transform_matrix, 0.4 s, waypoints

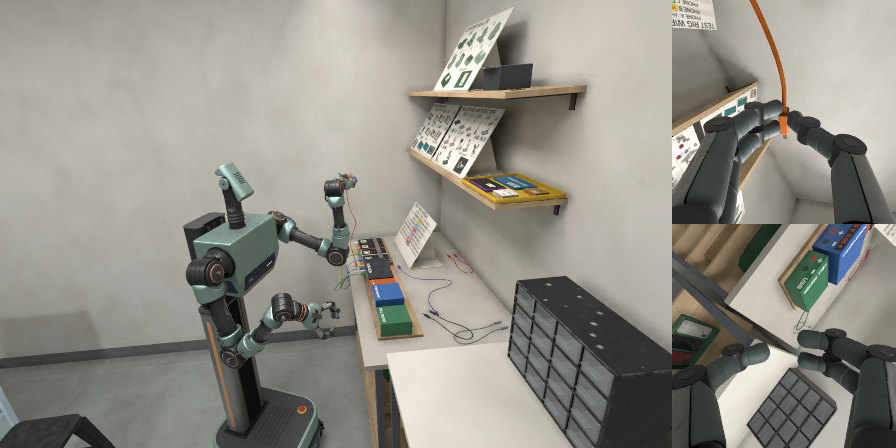R 482 -96 1020, 52 61 -60, 1 70 71, 24, tips 0 -21 130, 12 20 131, -12 20 131. L 358 497 1404, -6 100 -6, -90 -3 43, 3, tips 0 11 145, 12 -9 146, -12 -9 147. Base. Camera 909 -1062 1800, -35 87 -35, 93 35 -8
right matrix: -0.856 0.011 0.516 0.482 0.375 0.699 0.608 -0.096 -0.354 0.715 -0.603 1.020; gripper: 0.024; thumb: 0.000 -0.021 0.130; index: 0.012 0.020 0.131; middle: -0.012 0.020 0.131
left matrix: -0.427 -0.902 -0.060 0.358 -0.084 -0.027 0.996 0.497 -0.900 0.431 -0.064 1.404; gripper: 0.003; thumb: 0.000 0.011 0.145; index: 0.012 -0.009 0.146; middle: -0.012 -0.009 0.147
base: 0.000 0.000 0.000

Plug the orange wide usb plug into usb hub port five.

right matrix: -0.860 0.021 0.511 0.482 0.377 0.700 0.606 -0.096 -0.345 0.713 -0.610 1.020; middle: -0.012 0.019 0.131
left matrix: -0.479 -0.873 -0.086 0.347 -0.097 -0.045 0.994 0.494 -0.872 0.485 -0.063 1.385; gripper: 0.000; thumb: 0.000 -0.003 0.139; index: 0.012 0.002 0.142; middle: -0.012 0.002 0.142
